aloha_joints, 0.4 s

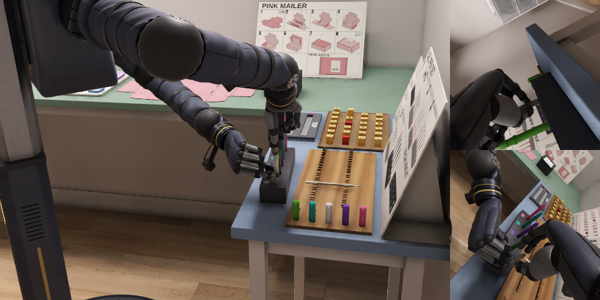R joints 71 91 -93 119 104 -39 -41, 392 -334 133, 0 0 -100, 57 82 0, 20, tips 15 30 124, 24 64 125, 6 64 125, -10 40 66, -21 39 60. L joints 43 -6 -93 74 -16 -4 -21, 389 -331 67, 70 -67 -26, 69 72 0, 0, tips 15 -37 124, 16 -56 126, 7 -45 63, -10 -41 57, -22 -41 52. Torso joints 739. Base. Camera -205 -1308 615, 40 83 -39, 89 -45 -5
[0.745, -0.097, -1.631, 1.298, -0.273, -0.078, -0.362, 0.00, 0.015, -0.037, 0.124, 0.016, -0.056, 0.126, 0.007, -0.045, 0.063, -0.010, -0.041, 0.057, -0.022, -0.041, 0.052, 1.233, 1.592, -1.619, 2.077, 1.809, -0.680, -0.707, 0.20, 0.015, 0.030, 0.124, 0.024, 0.064, 0.125, 0.006, 0.064, 0.125, -0.010, 0.040, 0.066, -0.021, 0.039, 0.060, 0.739, 0.000, 0.000, 0.000]

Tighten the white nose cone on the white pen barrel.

[0.746, -0.096, -1.632, 1.298, -0.273, -0.079, -0.362, 0.00, 0.019, -0.072, 0.106, 0.023, -0.021, 0.106, 0.007, -0.044, 0.064, -0.010, -0.042, 0.057, -0.022, -0.042, 0.051, 1.226, 1.589, -1.624, 2.075, 1.805, -0.670, -0.710, 0.20, 0.015, 0.030, 0.124, 0.024, 0.064, 0.125, 0.006, 0.064, 0.125, -0.010, 0.040, 0.066, -0.021, 0.039, 0.060, 0.739, 0.000, 0.000, 0.000]
